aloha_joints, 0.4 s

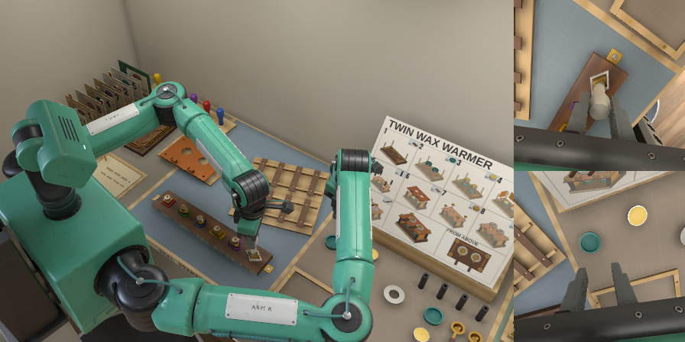R joints 92 57 -80 96 -88 102 -141, 603 -361 145, 0 0 -100, 0 -100 0, 32. L joints 98 -11 -91 91 -82 86 -139, 410 -216 97, 0 -2 -100, -86 -51 1, 25. Torso joints 549. Base. Camera -100 -763 1166, 47 49 -73, 71 -70 -1
[1.712, -0.185, -1.595, 1.581, -1.439, 1.501, -2.422, 0.23, 1.605, 0.987, -1.393, 1.672, -1.536, 1.774, -2.455, 0.29, 0.549, 0.000, 0.000, 0.000]

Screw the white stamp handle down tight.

[1.703, -0.188, -1.588, 1.577, -1.450, 1.517, -2.702, 0.37, 1.605, 0.988, -1.393, 1.673, -1.536, 1.774, -2.455, 0.29, 0.549, 0.000, 0.000, 0.000]
